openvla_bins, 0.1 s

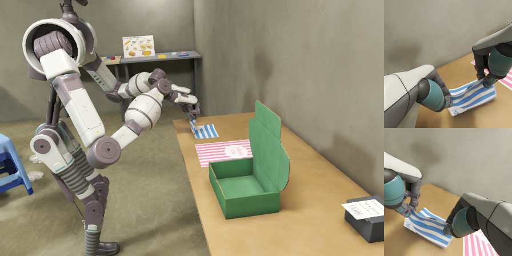R 4 -58 1698, 22 81 55, 95 -30 5, 0, tips 21 50 155, 25 68 156, 9 55 81. L -20 -103 1815, 29 94 19, -95 30 -5, 0, tips 21 -49 154, 24 -68 156, 9 -55 81. Base. Camera 666, -5 -93 -36

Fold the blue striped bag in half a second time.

135 129 130 126 124 141 1 128 128 128 128 128 128 128 128 128 135 128 129 126 123 141 0 128 128 128 128 128 128 128 128 128 128 128 128
